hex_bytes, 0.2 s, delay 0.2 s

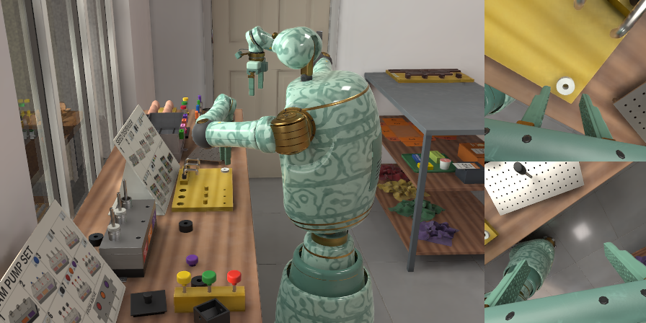R 56 554 2169, 0 100 0, 32 0 95, 110. L -69 757 1901, 0 100 0, -37 0 93, 44. Base. Camera 807, 0 37 93, 100 0 0

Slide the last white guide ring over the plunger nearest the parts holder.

8008008008008008000007FE7FB89080080080099A800800800
